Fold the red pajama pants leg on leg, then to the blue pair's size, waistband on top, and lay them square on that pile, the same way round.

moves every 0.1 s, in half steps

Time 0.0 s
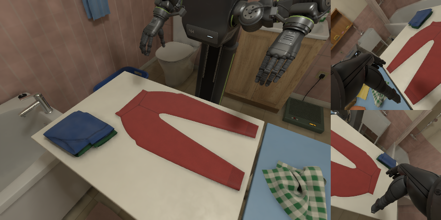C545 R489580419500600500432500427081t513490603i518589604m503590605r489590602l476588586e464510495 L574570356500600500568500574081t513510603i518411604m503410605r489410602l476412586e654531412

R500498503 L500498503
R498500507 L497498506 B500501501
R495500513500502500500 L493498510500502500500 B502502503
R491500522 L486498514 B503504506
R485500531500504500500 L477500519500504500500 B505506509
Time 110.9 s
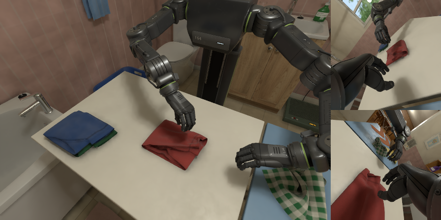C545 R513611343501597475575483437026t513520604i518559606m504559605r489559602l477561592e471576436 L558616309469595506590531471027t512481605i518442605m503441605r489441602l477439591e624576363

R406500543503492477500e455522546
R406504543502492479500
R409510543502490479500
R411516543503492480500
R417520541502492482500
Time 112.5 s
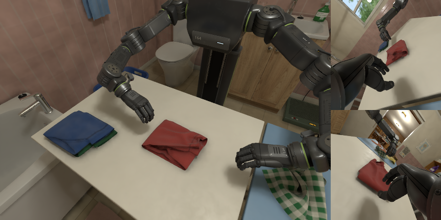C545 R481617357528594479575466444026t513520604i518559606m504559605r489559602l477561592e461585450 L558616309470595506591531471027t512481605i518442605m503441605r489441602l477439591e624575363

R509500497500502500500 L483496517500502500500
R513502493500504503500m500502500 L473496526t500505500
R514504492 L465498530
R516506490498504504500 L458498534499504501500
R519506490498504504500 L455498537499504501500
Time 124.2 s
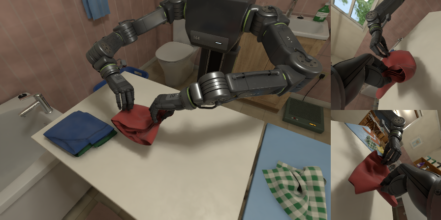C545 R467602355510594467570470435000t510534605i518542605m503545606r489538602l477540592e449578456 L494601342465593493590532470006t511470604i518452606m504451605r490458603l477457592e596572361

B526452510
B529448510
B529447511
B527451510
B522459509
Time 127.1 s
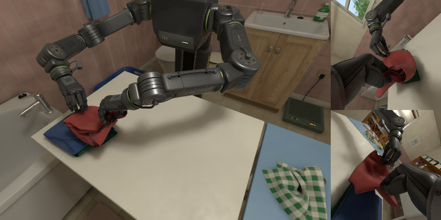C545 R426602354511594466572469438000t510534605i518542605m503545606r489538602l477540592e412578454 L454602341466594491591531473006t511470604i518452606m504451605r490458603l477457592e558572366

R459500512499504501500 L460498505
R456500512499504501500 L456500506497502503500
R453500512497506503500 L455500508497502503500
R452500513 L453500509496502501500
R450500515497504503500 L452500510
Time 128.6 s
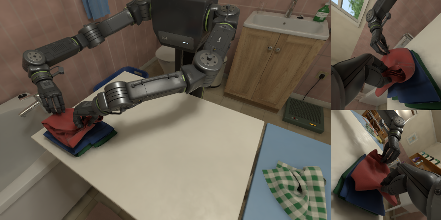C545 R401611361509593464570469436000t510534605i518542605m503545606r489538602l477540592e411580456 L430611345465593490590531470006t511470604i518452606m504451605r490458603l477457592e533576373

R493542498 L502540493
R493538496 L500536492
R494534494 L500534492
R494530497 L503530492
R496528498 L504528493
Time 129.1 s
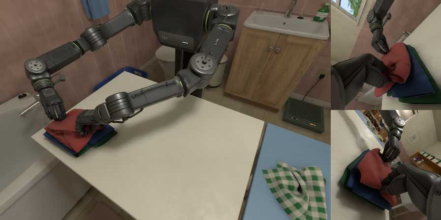C545 R398620360509593464570469436000t510534605i518542605m503545606r489538602l477540592e414581452 L430619343465593490590531470006t511470604i518452606m504451605r490458603l477457592e530579375

R497524500 L504524496
L503518497
hold
hold
hold
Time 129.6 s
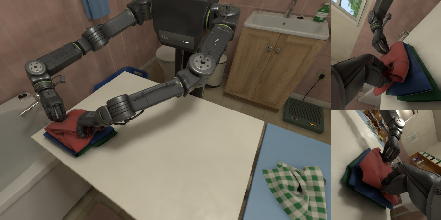C545 R398621360509593464570468436000t510534605i518542605m503545606r489538602l477540592e416581449 L430620343464593490590531470006t511470604i518452606m504451605r490458603l477457592e528580376

R500512500
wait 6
R499510499 L501510499
R499506499 L503508497
R500504500 L504504496
R500504500
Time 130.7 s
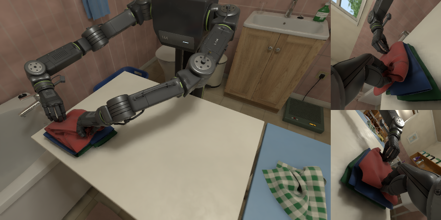C545 R398621359509593464570469436000t510534605i518542605m503545606r489538602l477540592e416580449 L430620342464593490590531470006t511469604i518451606m504451605r490458603l477457592e528580376

hold
L504506499
hold
hold
hold
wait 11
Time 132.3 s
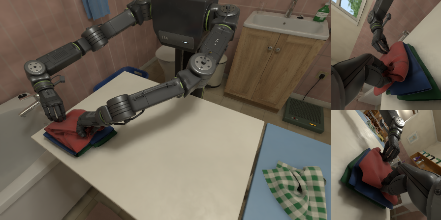C545 R398621359509593464570469436000t510535605i518542605m503545606r489538602l477540592e416581449 L430620342464593490590531470006t511469604i518451606m504451605r490458603l477457592e529580376

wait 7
R501504501t504520491i499490496m501494497r500501501l500501500 L504504499t504480492i499512496m500505498r500499500l499499500
R500502503t503508496i500500499m501502498r499509502l498507501 L506502497t503492497i499502499m499498500r499492501l498492501
R497500503t502490500i500514501m500513500r499517501l498522501 L507500496t502509500i499490500m499488500r499481501l499482501
R496498504t502481500i500520500m500514499r500523500l499523500 L509500495t502518500i499484499m499485500r500478500l500479500
R494496506t502478500i500521499m500517499r501516500l501516499 L510496496t501520500i499484499m500485500r501485499l501486500
R496492507t501485500i500518498m500510500r501509499 L510494496i500486499m500488500r501492498l501491499
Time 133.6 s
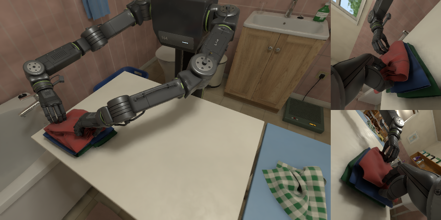C545 R397621359508593464570469436024t512522604i518559606m503559605r489559603l475561593e416580449 L431620341465593490590531470033t513483604i518438605m503437605r489437603l476437592e530580375

R496492510t501491500i499512498m500505500r501505499l502504499 L511492497t500505500i500491499
R497492508t500497500i499506499 L511492497i500498500m500499500
R497492508t500500501i500498501 L511492497t500499500i500503500m500502500r500499500
R497492508t500501500i501495501 L511492497t500499500i500504501m500503500
R496494510i501495501 L513494496
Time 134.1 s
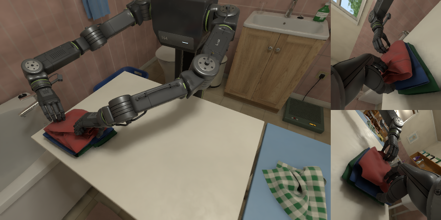C545 R395620360508593464570469436040t513514604i517568604m503564605r490564602l477565592e415580450 L433619340465593490590531470043t513488604i518432605m503433605r490434602l476433592e531580374

R493494510i500497501 L514494497
R491494511 L516496496i500501500
R488494514 L519496493
R486492517 L523494489
R481490518 L527490488
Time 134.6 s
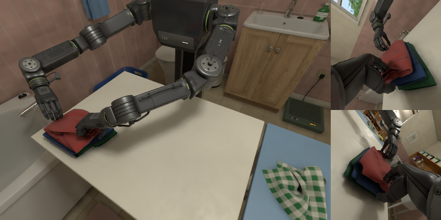C545 R393619362508593464570469436037t513515604i518564606m503564605r490564602l477565592e415578450 L435618339465593490590531470041t513487604i518434605m503434605r490434602l476433592e534580373

R478486521 L531484487
R477478522 L533478485
R478468526 L536468488
R481456529 L534458492e533478485
R487448529 L534448498
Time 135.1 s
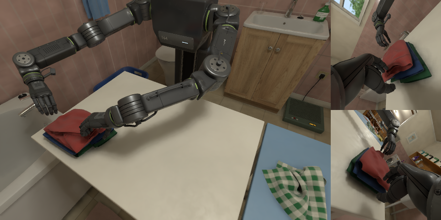C545 R388615365508593464570469435037t513515604i518564606m503564605r490564602l477565592e414575451 L441615336465593490590531470041t513487604i518434605m503434605r490434602l476433592e540578371

R492442530e471486536 L530442502
R498444524 L525444506
R502450520 L518450507
R504466513 L511466506
hold
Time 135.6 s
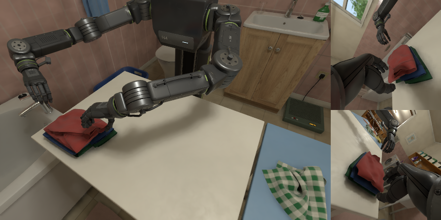C545 R386604370508593464570469435037t513515604i518564606m503564605r490564602l477565592e408573458 L446604336465593490590531470041t513487604i518434605m503434605r490434602l476433592e546573368

R504492504 L504492502
hold
hold
hold
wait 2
R507498502 L504500502
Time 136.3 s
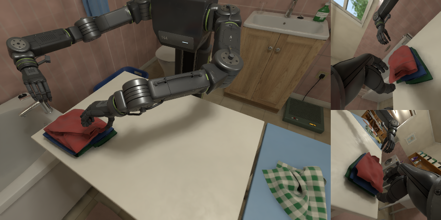C545 R386604370508593464570469436037t513515604i518564606m503564605r490564602l477565592e408573458 L446603336465593490590531470041t513487604i518434605m503434605r490434602l476433592e546573368

hold
hold
hold
hold
R510488513500504500500t500494500i500506499m500506500r500506500l500505500 L513486507500496500500t500506500i500494500m500494500r500494500l500493500
R514476523501508499500t500489500i500511499m500512500r500512500l500509500 L525474512501492499500t500511500i500489500m500489500r500488500l500489499
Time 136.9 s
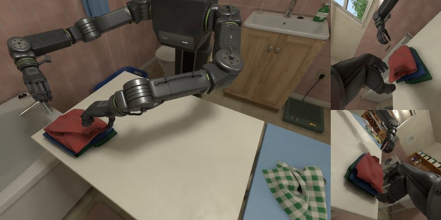C545 R387603371508593464569469435042t513512604i518567605m503567605r490567602l477568592e408573459 L447603336465593490591531471046t512490604i518432605m503431605r490431602l476429592e547573368

R520462539503512500500t500484500i500516500m500516500r500516500l500513498 L541460519501486499500t500516500i500484500m500484500r500484500l500486497
R527452549504516499500t500482500i500515501m500518500r500518500l500514496 L552452525504482499500t500518499i500485500m500482500r500484500l500487494
R534450556504520499500t500484499i500514499m500515500r500515500l500512495 L562452532506480497500t500514499i500489499m500486500
R540450562506522497500i500509499r500510500l500508496e468488597 L569452537507478496500i500493499r500493500l500494497e585458493
R545452567506524497500l500505497 L577454543507476496500i500497499r500496500
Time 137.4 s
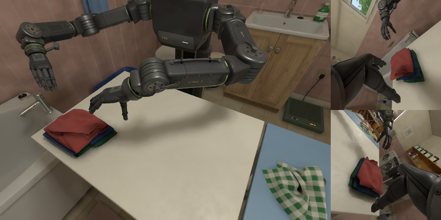C545 R392594380504594467560471426081t513490603i518587605m503589605r489590602l477585587e401574476 L457594341468594488594530484081t512510603i518414605m503410605r489412602l477415587e561567365

R549454575507526496500 L580456546506474494500
R554458576507526496500 L582458548509474495500l500498499
R554462576507526493500 L581464550507474493500
R551468570507524493500 L578470550509476495500
R548474565507522496500 L573476547506478494500
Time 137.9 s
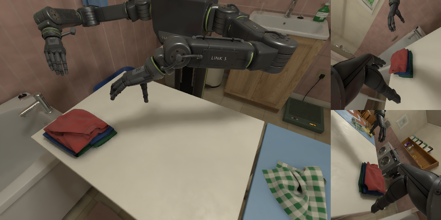C545 R401587395500596471545474415081t513490603i518589604m503589605r489590602l477588586e397570496 L473586351474595486596527502081t512511603i518411604m503410605r489410602l476412586e579560366

R543480556507518496500 L563482542506482494500
R537484547506516497500 L553488535504484496500
R525490532 L535494525
hold
hold
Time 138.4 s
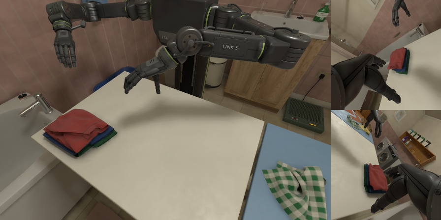C545 R407584402499596473537476410081t513490603i518589604m503589605r489590602l477588586e398567505 L481584356477596486596525511081t512511603i518411604m503410605r489410602l476412586e588558369

L503500503501500499500
hold
R503498503
hold
hold
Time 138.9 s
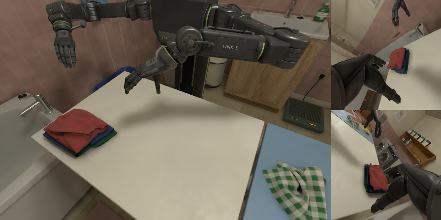C545 R407584402500596474537476410081t513490603i518589604m503589605r489590602l477588586e398567506 L481584356477596487596524511081t512511603i518411604m503410605r489410602l476412586e588558369

hold
hold
hold
hold
hold
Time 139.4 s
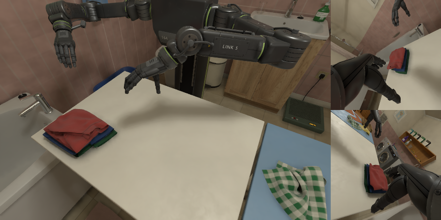C545 R407584402500596474537476410081t513490603i518589604m503589605r489590602l477588586e398567506 L481585356477596487596524511081t512511603i518411604m503410605r489410602l476412586e588558369

hold
hold
hold
hold
hold
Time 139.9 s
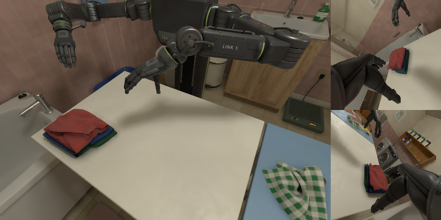C545 R407584402500596474537476410081t513490603i518589604m503589605r489590602l477588586e398567506 L481585356477596487596524511081t512511603i518411604m503410605r489410602l476412586e588558369

done
